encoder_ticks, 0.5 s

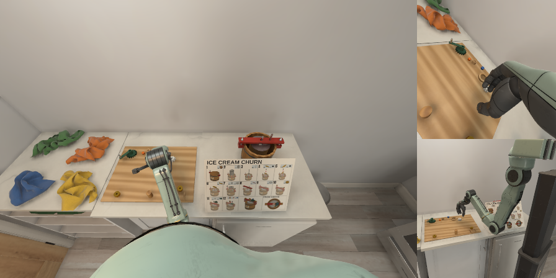R joints 1 10 117 -4 -89 4, 609 -5 157, 1 -1 -100, 99 -12 1, 42, tips 20 25 148, 31 87 150, 8 86 150, -14 48 79. Torso joints 804. Base. Head -25 49. Camera 101 -33 872, 60 -28 -75, -43 -90 0
2061,2157,3376,2005,1035,2098,42,20,25,148,31,87,150,8,86,150,-14,48,79,804,0,0,2048,1759,2601

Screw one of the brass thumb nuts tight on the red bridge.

1888,2177,3308,1939,1071,2197,42,20,26,148,31,87,150,8,86,150,-13,48,79,804,0,0,2048,1760,2601
